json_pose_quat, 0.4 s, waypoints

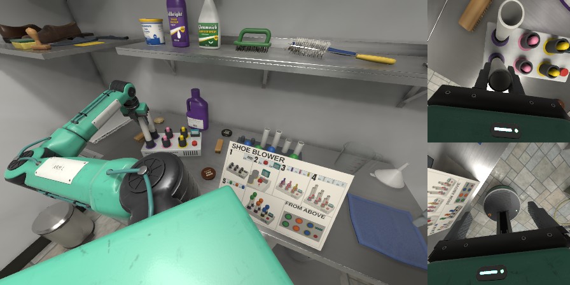R 499 -38 358, 0 0 -100, 0 -100 0, 110. L 35 850 221, 12 27 -95, 92 -40 0, 32. Base. Head 65 40. Camera 88 80 657, 32 69 -65, 91 -42 0
{"right": {"position": [0.499, -0.038, 0.358], "rotation": [0.001, 1.000, 0.000, -0.001], "gripper": 0.110}, "left": {"position": [0.035, 0.850, 0.221], "rotation": [0.082, -0.826, -0.543, -0.126], "gripper": 0.032}, "base": [0.000, 0.000, 0.000], "head": [1.133, 0.703]}

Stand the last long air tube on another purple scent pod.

{"right": {"position": [0.499, -0.039, 0.358], "rotation": [0.001, 1.000, 0.000, 0.000]}, "left": {"position": [0.034, 0.850, 0.208], "gripper": 0.000}}
